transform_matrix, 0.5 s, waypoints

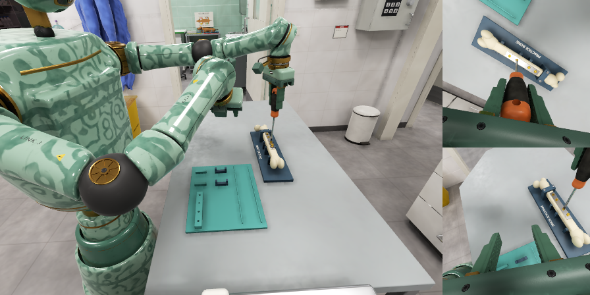R 477 119 1071, 1 71 -71, 100 -1 1, 50. L 632 227 1062, 4 1 -100, -50 87 -1, 33. Base. Camera 572 -495 1345, -15 82 -54, 99 16 -3
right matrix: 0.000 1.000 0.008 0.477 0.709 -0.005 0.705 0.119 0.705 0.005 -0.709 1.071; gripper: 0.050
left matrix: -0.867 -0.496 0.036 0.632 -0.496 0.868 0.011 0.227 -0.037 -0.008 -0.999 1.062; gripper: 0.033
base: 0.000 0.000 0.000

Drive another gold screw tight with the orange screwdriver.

right matrix: 0.003 1.000 0.004 0.477 0.713 -0.005 0.701 0.119 0.701 0.000 -0.713 1.071
left matrix: -0.859 0.510 0.046 0.634 0.511 0.860 -0.005 0.223 -0.042 0.020 -0.999 1.065; gripper: 0.000
